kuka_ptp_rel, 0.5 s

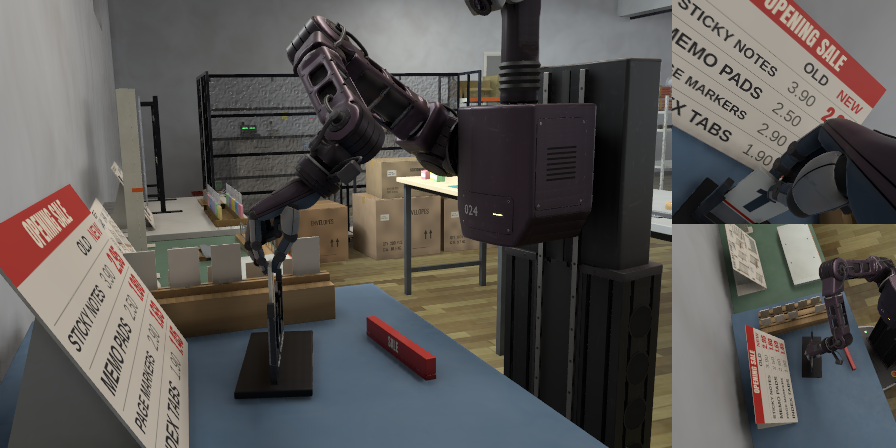R joints 125 4 -124 103 80 -74 125, 514 23 164, 10 -1 -99, 89 -45 10, 0, tips 12 35 104, 20 45 105, 5 45 105, -9 35 47, -19 36 42. Torso joints 622. Base. Camera 827 753 355, -48 -86 -17, -87 50 -3

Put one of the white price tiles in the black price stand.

PTP_REL {A1 -3.98, A2 -2.79, A3 -3.38, A4 -0.43, A5 -3.50, A6 1.23, A7 4.06}
SET_thumb({thumb_x -4.2, thumb_y -18.1, thumb_z 18.0})
SET_index({index_x 3.2, index_y 10.8, index_z 8.3})
SET_middle({middle_x 0.7, middle_y 9.9, middle_z 9.2})
SET_torso({t1 -1.2})
